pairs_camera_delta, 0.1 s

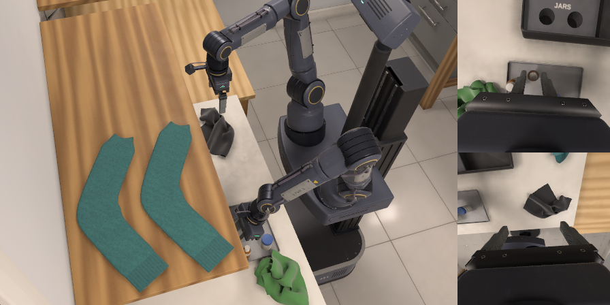R -39 -186 1567, -3 57 82, -30 -79 54, 110. L 24 272 1521, -42 62 67, -30 -79 54, 31. Base. Camera 1466, 3 -57 -82

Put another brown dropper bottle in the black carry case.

R: position x=+0 y=+0 z=+0 | L: position x=+0 y=+0 z=+0 grip=-31 | base forward=+0 left=+0 turn_left=+0.0
